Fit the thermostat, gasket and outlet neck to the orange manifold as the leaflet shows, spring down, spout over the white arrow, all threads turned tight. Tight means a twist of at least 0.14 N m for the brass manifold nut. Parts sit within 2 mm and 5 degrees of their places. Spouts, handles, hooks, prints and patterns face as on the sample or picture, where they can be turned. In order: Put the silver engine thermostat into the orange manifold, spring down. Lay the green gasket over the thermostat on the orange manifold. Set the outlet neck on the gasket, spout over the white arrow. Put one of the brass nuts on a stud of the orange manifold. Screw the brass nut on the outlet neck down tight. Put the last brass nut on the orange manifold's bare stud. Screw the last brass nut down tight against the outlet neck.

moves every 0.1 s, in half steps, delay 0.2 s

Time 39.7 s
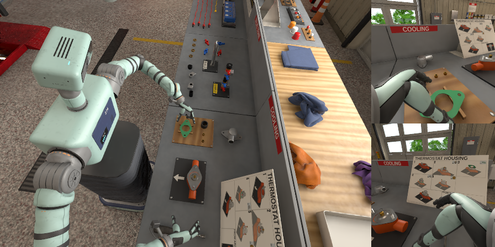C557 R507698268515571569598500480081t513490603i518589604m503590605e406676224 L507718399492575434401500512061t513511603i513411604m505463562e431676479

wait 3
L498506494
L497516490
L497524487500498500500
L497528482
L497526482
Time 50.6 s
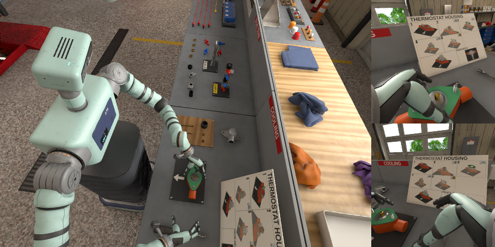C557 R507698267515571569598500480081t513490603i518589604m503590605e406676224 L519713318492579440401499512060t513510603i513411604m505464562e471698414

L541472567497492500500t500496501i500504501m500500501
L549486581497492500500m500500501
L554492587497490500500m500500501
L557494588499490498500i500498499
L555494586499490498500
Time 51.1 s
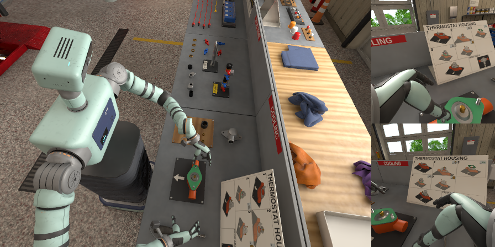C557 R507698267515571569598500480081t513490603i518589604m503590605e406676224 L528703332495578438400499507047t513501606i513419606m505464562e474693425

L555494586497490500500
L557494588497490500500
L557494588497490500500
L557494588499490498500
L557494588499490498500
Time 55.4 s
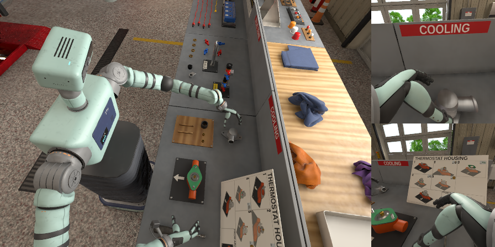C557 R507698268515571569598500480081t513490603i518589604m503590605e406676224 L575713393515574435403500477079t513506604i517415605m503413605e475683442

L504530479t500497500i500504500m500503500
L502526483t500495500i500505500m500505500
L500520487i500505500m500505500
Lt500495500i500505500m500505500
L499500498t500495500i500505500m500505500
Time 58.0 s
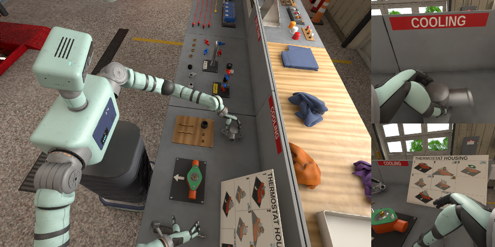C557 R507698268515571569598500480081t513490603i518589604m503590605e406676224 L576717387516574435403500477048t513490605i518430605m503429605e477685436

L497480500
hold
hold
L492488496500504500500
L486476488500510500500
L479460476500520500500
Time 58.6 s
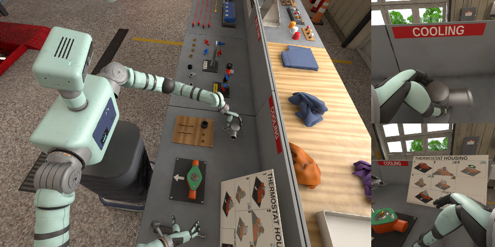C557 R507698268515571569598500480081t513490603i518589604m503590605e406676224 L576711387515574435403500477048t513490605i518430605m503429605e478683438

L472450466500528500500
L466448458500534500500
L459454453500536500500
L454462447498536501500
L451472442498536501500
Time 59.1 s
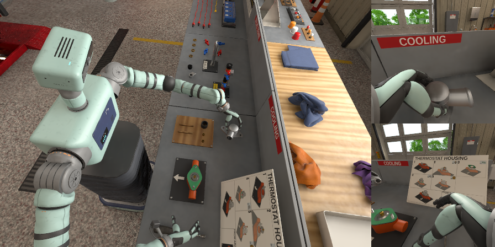C557 R507698268515571569598500480081t513490603i518589604m503590605e406676224 L571703380504575434400500493048t513490605i518430605m503429605e479679439

L450484438500536500500
L447492434500538500500
L446494436498538501500
L446496436500536500500
L447496434500536500500
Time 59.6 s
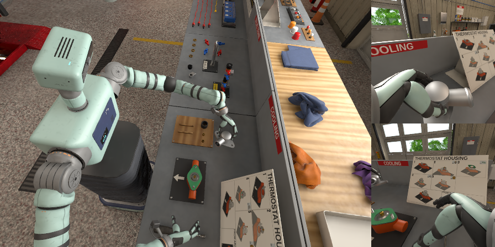C557 R507698268515571569598500480081t513490603i518589604m503590605e406676224 L558696364482575436404499527048t513490605i518430605m503429605e481678436

L446496433498536501500
L445496434498536501500
L446496436500536500500
L447494434500536500500
L446494436500536500500
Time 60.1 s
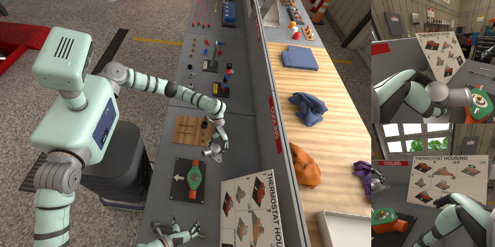C557 R507698268515571569598500480081t513490603i518589604m503590605e406676224 L541696344459574448421499561048t513490605i518430605m503429605e484679426

L445494434500536500500
L446496436500534500500
L448496439500534500500
L453498445500530500500
L468512464500520500500
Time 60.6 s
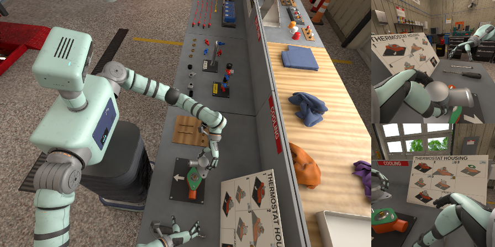C557 R507698267515571569598500480081t513490603i518589604m503590605e406676224 L526696326444575465446499584048t512490605i518430605m503429605e487677412

L482526483500510500500
L494526495
L498518501
L498506504
hold
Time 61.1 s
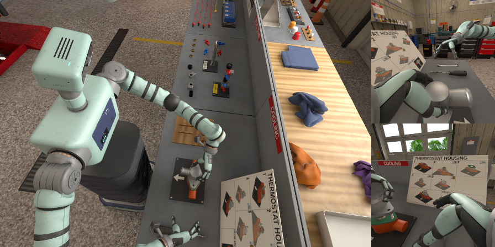C557 R507698267515571569598500480081t513490603i518589604m503590605e406676224 L519701317438575475461498592048t512490605i518430605m503429605e486677402

Lt505457485
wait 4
L498496504
hold
hold
hold
L501500504499500498500
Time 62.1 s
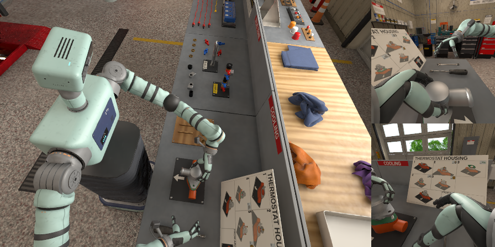C557 R507698267515571569598500480081t513490603i518589604m503590605e406676224 L519703317439575475461499592048t513490605i518430605m503429605e486678402

L502502506
hold
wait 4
L497498502
L497502500497500500500
L497504500
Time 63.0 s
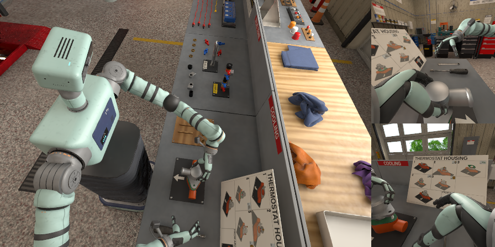C557 R507698267515571569598500480081t513490603i518589604m503590605e406676224 L519703318439575475461499592048t513490605i518430605m503429605e486678402

L497504502
L498506504
L498508504
L497508502
L497510502
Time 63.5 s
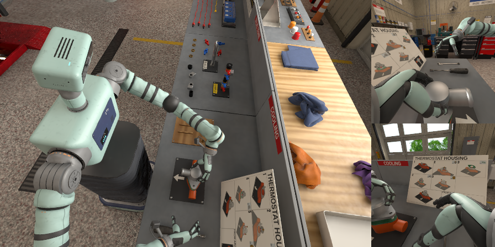C557 R507698267515571569598500480081t513490603i518589604m503590605e406676224 L519706318439575474461500592048t513490605i518430605m503429605e485679401

L498510501
L500508503
hold
L497498502
hold
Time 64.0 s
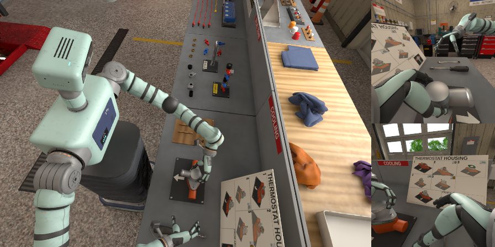C557 R507698267515571569598500480081t513490603i518589604m503590605e406676224 L519709318439575474461500592048t513490605i518430605m503430605e484680401

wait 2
L497498502t502475495i499517498m500509499
Lt500498500i500502500m500501500
Lt500501500i500499500m500499500
Lt500501500i500498500m500498500
Lt500501500i500498500m500498500
Lt500502500i500498500m500498500
Lt500508499i500493500m500493500
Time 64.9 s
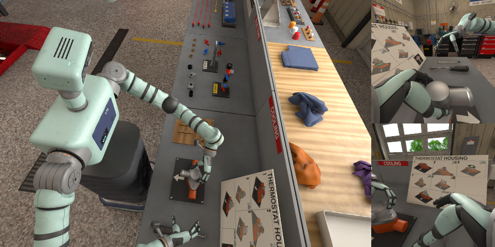C557 R507698267515571569598500480081t513490603i518589604m503590605e406676224 L519709318439575474461500592053t514493605i519427605m503428605e484680401

Lt499506499i499494500
L500492503t499506500i499492500m500492500
L502484503t499508500i499490499m500489500
L505472506t500511499m500490500
L509458508t500509499i500494499
L512450509
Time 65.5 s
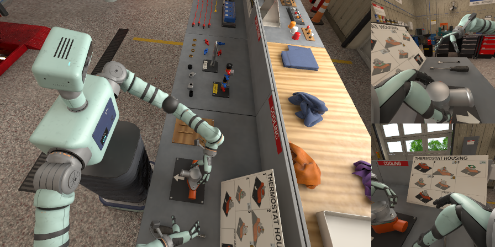C557 R507698267515571569598500480081t513490603i518589604m503590605e406676224 L520708318439575474461500592072t513502604i518417605m503418605e485680401

L512448509
L510454507
L506464505
L504476505
hold
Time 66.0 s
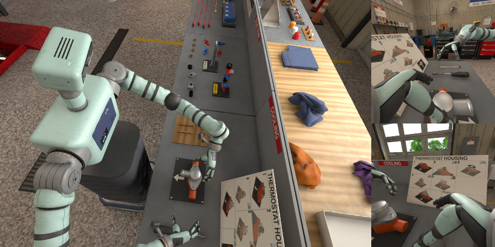C557 R507698267515571569598500480081t513490603i518589604m503590605e406676224 L523697319439575474461500592081t513511603i518411604m503411605e488674402

hold
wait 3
Lm500504500
Li498500500m500524497
Li496500500m501545481
Li496500500m501546466
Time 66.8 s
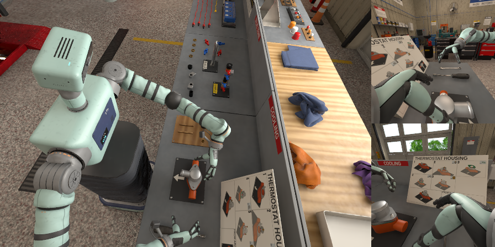C557 R507698267515571569598500480081t513490603i518589604m503590605e406676224 L524694320439575474461500592081t513511603i518411604m503413605e489672402

Li497500500m501530461
hold
hold
hold
L499500516500498497500t500498501i500502501
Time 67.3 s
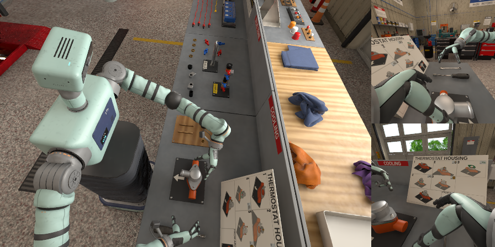C557 R507698267515571569598500480081t513490603i518589604m503590605e406676224 L524694320439575474461500592061t513511603i513411604m505463565e489672402

L501504532504496495500t500493501i500507501
L505510556506492491500t500490499i500511497
L509516578505488486500t500488494i500512493
L512520592506488485500i500509489
L513522596509486486500i500509488
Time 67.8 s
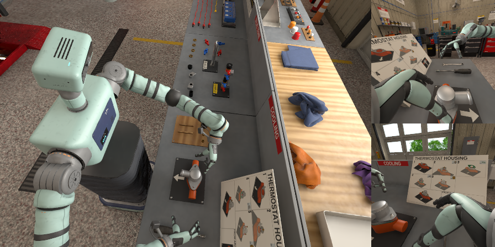C557 R507698267515571569598500480081t513490603i518589604m503590605e406676224 L525696328445579473456500590049t512504604i513421606m505464563e488675409

L511522597509486486500t497501492i500510492
L511522597509486486500t495505492i501510496
L511524597511486484500i501509499
L511524597511486484500t499502488i501505500
L514522597512484486500t499495492i500504500
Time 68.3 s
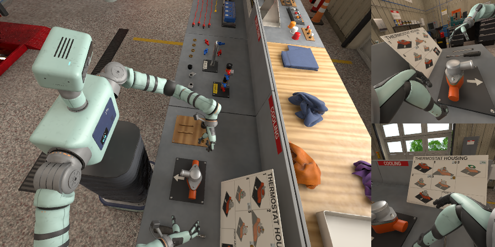C557 R507698267515571569598500480081t513490603i518589604m503590605e406676224 L530704355461588473444500583029t514491601i514436592m505464563e482680431

L513524596512484486500t500490495
L511526587510486487500t501490497
L509528574512488489500
L505530549510490490500
L501530527507492492500
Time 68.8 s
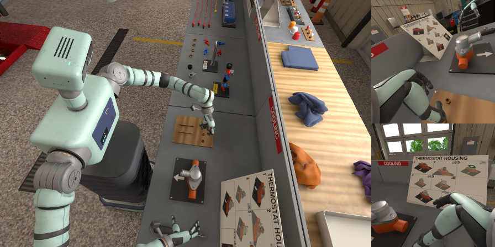C557 R507698268515571569598500480081t513490603i518589604m503590605e406676224 L534711378476594477434501575020t513485591i514441592m505464563e472682448

L497532512506494495500t500498500
L495532504506494495500t500500499i501503499m501500499
L496530498506494495500t500494498i501509497m501500498
L496522498504496495500t500499500i500501500m501500500
L497512500i499498501
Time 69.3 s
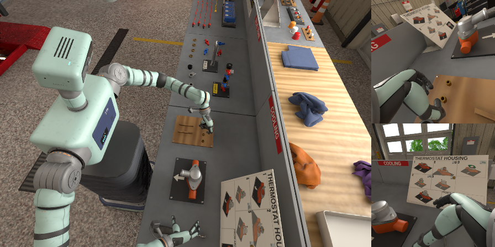C557 R507698268515571569598500480081t513490603i518589604m503590605e406676224 L535721386484597483428500569015t514481590i514443591m505464562e466685452

Lm500500501
hold
Li500499500
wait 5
L497498500
hold
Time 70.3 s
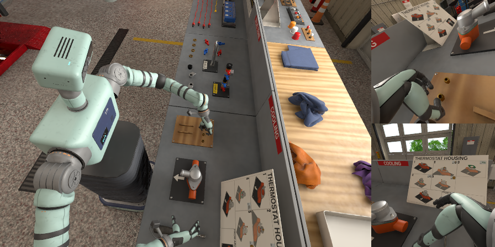C557 R507698268515571569598500480081t513490603i518589604m503590605e406676224 L535724385486598484427501568014t514480591i514442592m506464562e465687451

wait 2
L498498501500496500500
L498502501501492502500
L498508501501488502500
L497512500500484500500
L496516498500486500500
L494518499500492500500t500497500i500503500
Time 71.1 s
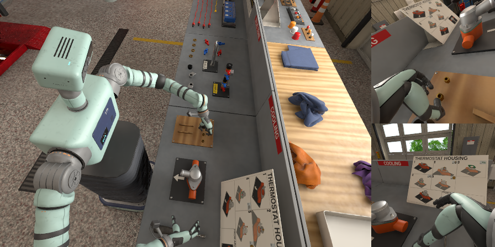C557 R507698268515571569598500480081t513490603i518589604m503590605e406676224 L535725385486598484424500565014t514480591i514442592m506464562e465688451

L496518498500496500500t501495500i501505500
L496514498
L497508500i501505500
Lt500498500i500505500
Li500505500
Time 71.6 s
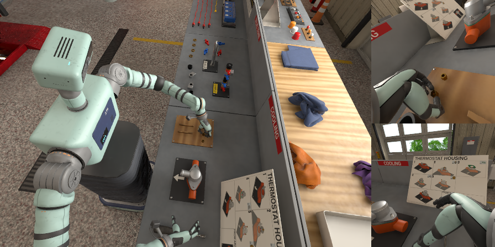C557 R507698268515571569598500480081t513490603i518589604m503590605e406676224 L534730384487598483419499558009t515476591i515446592m506464562e463691450

Lt500498500i501505500
Lt500497500
Lt500500499i500502499
Lt500497498i500503497m500500498
Lt500495497i500505496m500500497
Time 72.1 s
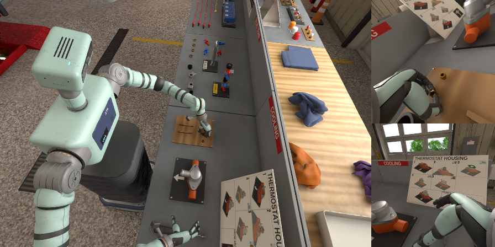C557 R507698268515571569598500480081t513490603i518589604m503590605e406676224 L534731384487598483419499558004t515474591i516451592m506464562e463691450

L498496501
L498490501t501494498i501506498m500500497
L498480501m500500497e502500499
L498470501
L498462501i501506497m500500497
